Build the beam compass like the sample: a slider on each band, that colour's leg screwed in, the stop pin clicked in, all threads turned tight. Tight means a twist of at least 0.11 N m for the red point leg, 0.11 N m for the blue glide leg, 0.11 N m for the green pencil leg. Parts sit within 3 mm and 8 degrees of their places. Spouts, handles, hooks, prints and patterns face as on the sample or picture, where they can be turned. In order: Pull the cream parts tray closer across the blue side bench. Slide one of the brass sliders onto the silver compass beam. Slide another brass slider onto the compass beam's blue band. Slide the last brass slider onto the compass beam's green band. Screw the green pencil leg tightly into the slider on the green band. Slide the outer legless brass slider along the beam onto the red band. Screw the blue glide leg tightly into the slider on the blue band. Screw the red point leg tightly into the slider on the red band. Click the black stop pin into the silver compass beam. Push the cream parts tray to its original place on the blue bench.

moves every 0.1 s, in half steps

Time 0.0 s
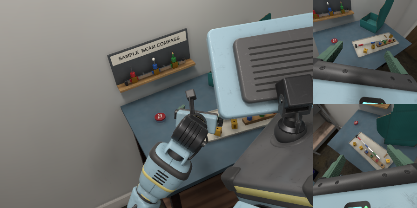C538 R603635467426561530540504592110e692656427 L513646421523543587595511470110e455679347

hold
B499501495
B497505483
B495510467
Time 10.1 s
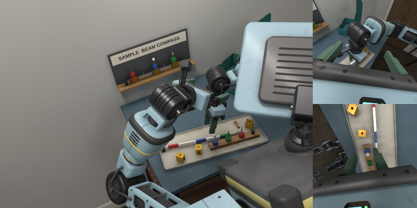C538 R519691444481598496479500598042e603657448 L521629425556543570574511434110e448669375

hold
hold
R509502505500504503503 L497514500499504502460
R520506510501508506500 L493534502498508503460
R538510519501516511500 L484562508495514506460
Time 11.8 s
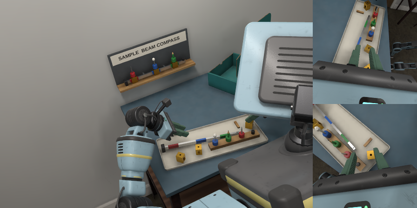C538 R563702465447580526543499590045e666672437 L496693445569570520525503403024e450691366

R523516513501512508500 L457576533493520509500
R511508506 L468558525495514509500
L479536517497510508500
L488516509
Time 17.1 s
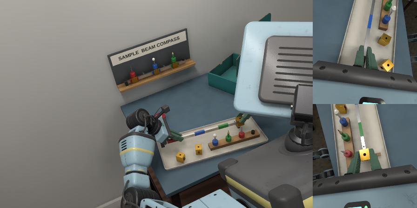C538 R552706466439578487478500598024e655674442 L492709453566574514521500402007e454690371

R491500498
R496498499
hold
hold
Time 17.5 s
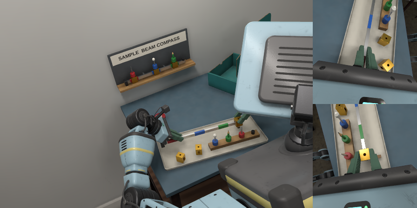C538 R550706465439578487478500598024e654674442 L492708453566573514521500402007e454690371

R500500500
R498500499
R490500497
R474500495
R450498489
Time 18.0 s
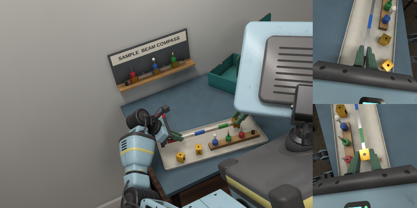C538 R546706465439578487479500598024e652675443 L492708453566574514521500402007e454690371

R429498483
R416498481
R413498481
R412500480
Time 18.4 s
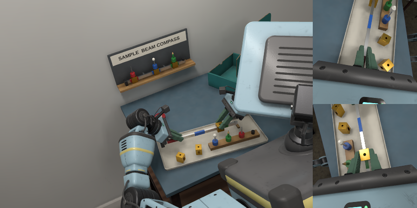C538 R528706460439578486478500598024e637676446 L492709453566574514521500402007e454690371

R411498481e421492510
R409498480
R413498481
R423498481
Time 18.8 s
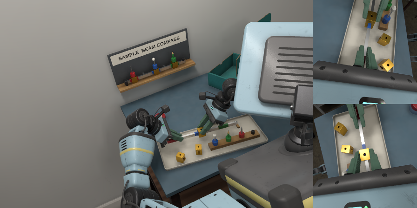C538 R509706456439578487478500598024e619674447 L492708453566574514521500402007e454690371

R438498485
R457498490
R476500494500500500510
hold
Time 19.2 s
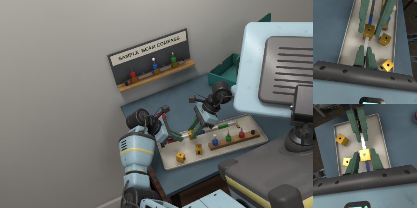C538 R501706454439578487479500598034e609674446 L492709453566574514521500402007e454690371

hold
hold
hold
hold
R503492500
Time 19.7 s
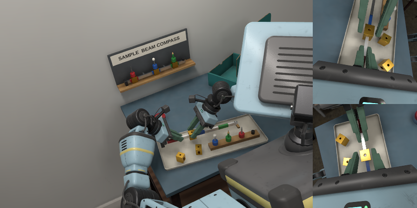C538 R501706454439578487479500598034e609674446 L492709453566574514521500402007e454690371

R506482499
R506470495500506500500
R503468487499514502500
R493474477500524503500
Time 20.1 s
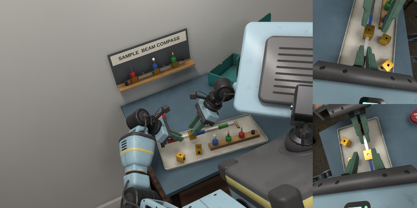C538 R502700453437577491486500599034e611671447 L492709453566574514521500402007e454690371

R483484469500530503510
R478492463500532503500
R478500460500534503500
R478504460500534503500
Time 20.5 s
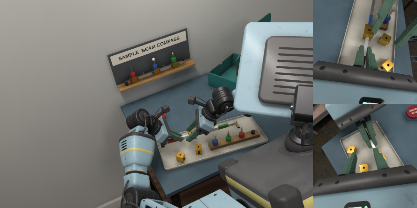C538 R497699444436576507511499599044e609670447 L492709453566574514521500402007e454690371

R478508460500536503500
R478514460500536503500
R479516461500534503500
R481518465500532503500
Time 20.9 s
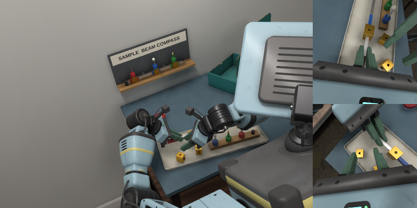C538 R493702436438575524536499593044e601673444 L492709453566574514521500402007e454690371

R483520469499530504500
R489516479500524503500
R495510486502516501500
R498502493
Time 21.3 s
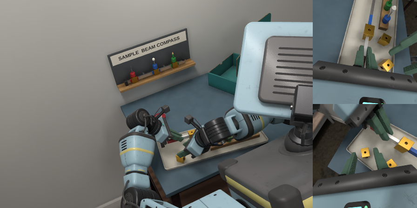C538 R491704432441573534550499587044e594676441 L492709453566574514521500402007e454690371

hold
hold
R498506503
R495514504
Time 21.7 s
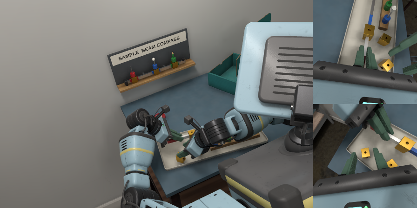C538 R490705432441574534550499587044e593676441 L492709453566574514521500402007e454690371

R491524505
R489530507497500500500
R489532507e498508496
R491528505500500500500
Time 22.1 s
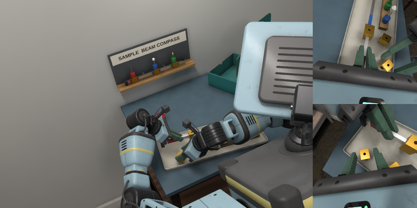C538 R488712434442574533550500587044e593678440 L492709453566574514521500402007e454690371

R493518502
R497510500
hold
hold
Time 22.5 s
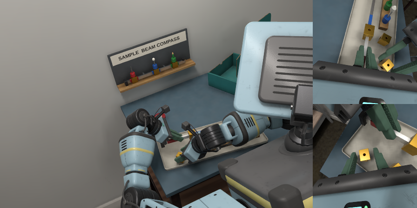C538 R487714434441574534550500587044e592679439 L492709453566574514521500402007e454690371

R500500500500500500460
R500500500500500500460
R500500500500500500460
hold
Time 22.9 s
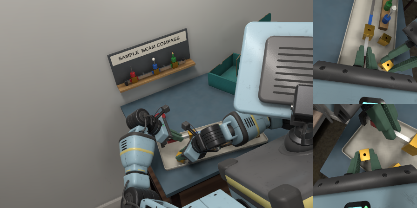C538 R487714434441574534550500587024e592679439 L492709453566574514521500402007e454690371

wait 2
R500492500
R504480501500498500500
R518462506500494500500
R537448514500490500500
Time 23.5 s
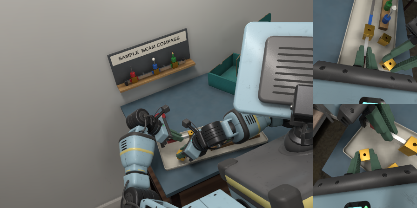C538 R489710435441574532548500588024e594677440 L492709453566574514521500402007e454690371

R559442525500482500500
R576448536500478500500
R585452543500476500500
R587460545500476500500e611472523
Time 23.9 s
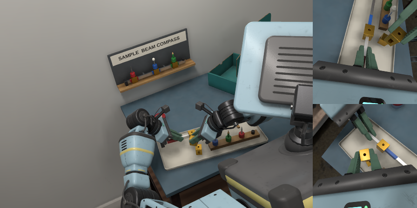C538 R504698442437574523534500594024e612672447 L492709453566574514521500402007e454690371

R589466549500476500500e613474514
R592472551500474500500e613480504 L500498500
R592478551500474500500e605486495
R592484554500476500500e598490488
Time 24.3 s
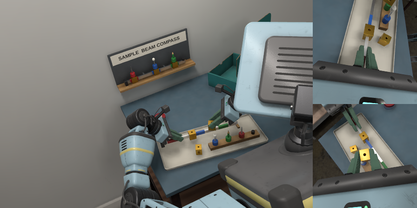C538 R524692452433574511516500599024e636667449 L492709453566574514521500402007e454690371

R592492554500476500500e589494483
R592500551500476500500
R593514550500474500500
R587528542500476500500
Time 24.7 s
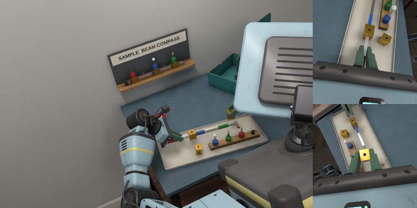C538 R544692464432574498498500600024e654667444 L492709453566574514521500402007e454691371

R574550529500476500500
R553562513501478498500
R532556502501482498500
R514538495500490500500
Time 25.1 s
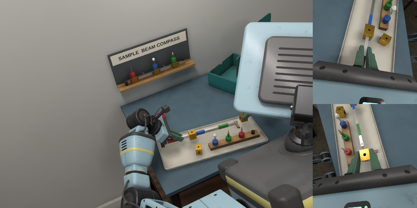C538 R556704468434574488482500598024e661672440 L492709453566574514521500402007e454691371

R504520495500496500500
hold
hold
hold
hold
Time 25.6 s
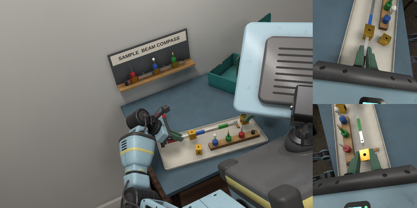C538 R557706467434574486480500598024e661673440 L492709453566574514521500402007e454691371

R497500498500498500500
R492500497
R485498496
R479498494500498500500
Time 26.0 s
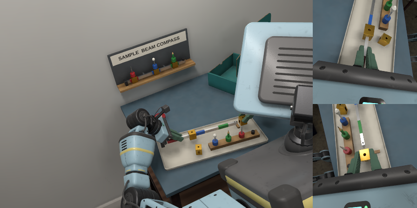C538 R555706466434574486479500598024e660673440 L492709453566574514521500402007e454691371

R476498494
R479500494
R485500496
R491500498
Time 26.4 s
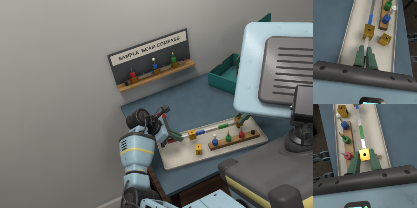C538 R550706465434574485478500598024e656674442 L492709453566574514521500402007e454691371

hold
hold
hold
R488498496
R472498494
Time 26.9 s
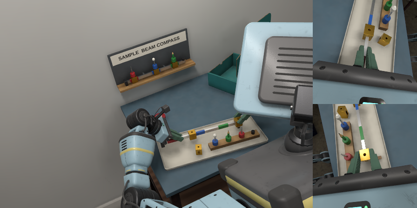C538 R549706465434574485479501598024e655674442 L492709453566574514521500402007e454691371

R447498490e461496515
R427498484
R413498481
R409500480
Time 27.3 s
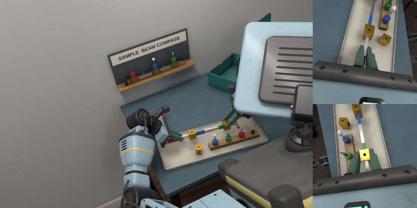C538 R535706462434574485478501598024e643674446 L492709453566574514521500402007e454690371

R409498480
R410498479
R421498482
R434498484
